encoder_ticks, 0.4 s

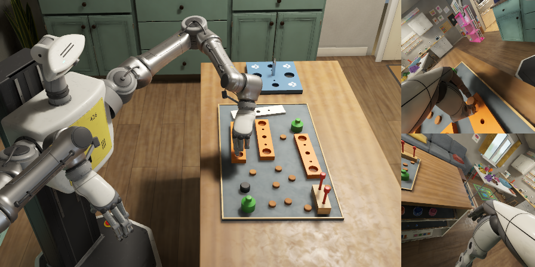R joints 93 82 -52 144 -90 99 -85, 378 -218 196, 0 0 -100, 98 -21 0, 104, tips 9 -10 133, 25 112 135, 7 113 135, -11 113 131. L joints 59 94 -59 123 122 -49 -41, 511 321 55, 1 -4 -100, -27 96 -4, 9, tips 15 -32 134, 17 -66 136, 7 -48 74, -11 -44 65. Torso joints 558. Base. Camera 919 -731 1052, -36 68 -63, 89 45 -2
3111,2980,1456,3688,1023,3173,1079,104,9,-10,133,25,112,135,7,113,135,-11,113,131,2723,3115,1376,3451,3431,1485,1586,9,15,-32,134,17,-66,136,7,-48,74,-11,-44,65,558,0,0,2048

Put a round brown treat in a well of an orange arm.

3111,2979,1456,3687,1023,3174,1079,104,9,-10,133,25,112,135,7,113,135,-11,113,131,2718,3113,1377,3441,3438,1476,1569,0,16,-44,130,19,-54,132,7,-48,69,-11,-46,60,558,0,0,2048
